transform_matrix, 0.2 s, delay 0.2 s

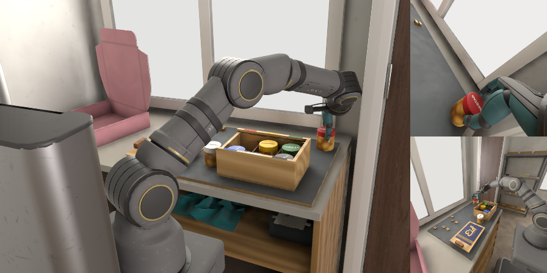R 635 -210 64, 17 6 -98, 94 30 18, 29, tips 13 11 104, 12 68 105, 5 37 62. Base. Camera -398 -376 500, 81 43 -40, 45 -89 -6
matrix: -0.303 0.938 0.166 0.635 0.953 0.297 0.056 -0.210 0.003 0.176 -0.984 0.064; gripper: 0.029; thumb: 0.013 0.011 0.104; index: 0.012 0.068 0.105; middle: 0.005 0.037 0.062
base: 0.000 0.000 0.000

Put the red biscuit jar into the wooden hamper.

matrix: -0.376 0.913 0.161 0.624 0.927 0.369 0.069 -0.197 0.003 0.175 -0.985 0.119; gripper: 0.013; thumb: 0.013 0.020 0.103; index: 0.013 0.059 0.104; middle: 0.005 0.037 0.057
